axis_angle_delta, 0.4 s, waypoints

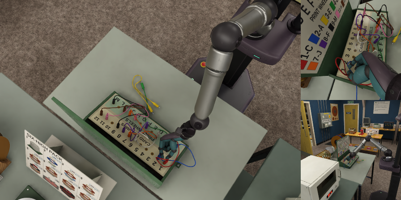R 752 17 955, 76 36 -54, 10 -89 -45, 0, tips 14 38 120, 18 60 126, 6 43 74, -10 40 65, -22 40 58. Base. Camera 913 64 2192, -25 -20 -95, -60 80 -1

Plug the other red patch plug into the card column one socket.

position: 0.1 0.3 -0.1; rotation: 0.78 0.18 0.60 0.3; gripper: 2.6; thumb: 0.3 -2.3 0.6; index: -0.4 1.0 -0.1; middle: 0.0 0.0 0.0; ring: 0.0 0.0 0.0; little: 0.0 0.0 0.0
base: 0.0 0.0 0.0
